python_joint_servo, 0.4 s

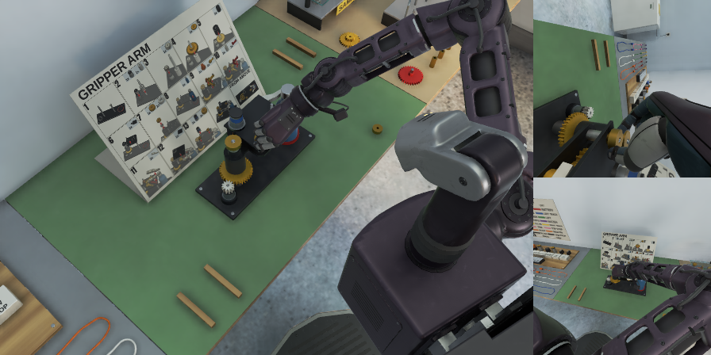R joints 117 32 -135 112 -5 13 45, 473 17 173, 54 35 -76, -53 85 1, 9, tips 10 24 104, 13 54 105, 5 38 53, -9 36 47, -18 35 42. Torso joints 605. Base. Camera -76 314 1022, 46 -26 -85, -49 -87 0
arm.servo_j([2.035, 0.566, -2.349, 1.949, -0.089, 0.221, 0.780])
arm.gripper.move(0.009)
arm.move_thumb(0.010, 0.024, 0.104)
arm.move_index(0.013, 0.054, 0.105)
arm.move_middle(0.005, 0.038, 0.053)
arm.move_ring(-0.009, 0.036, 0.047)
arm.move_little(-0.018, 0.035, 0.042)
torso.move(0.605)
base.move(0.000, 0.000, 0.000)

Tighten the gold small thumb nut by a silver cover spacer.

arm.servo_j([2.073, 0.550, -2.384, 2.017, -0.052, 0.081, 0.835])
arm.gripper.move(0.000)
arm.move_thumb(0.019, 0.060, 0.085)
arm.move_index(0.020, 0.021, 0.086)
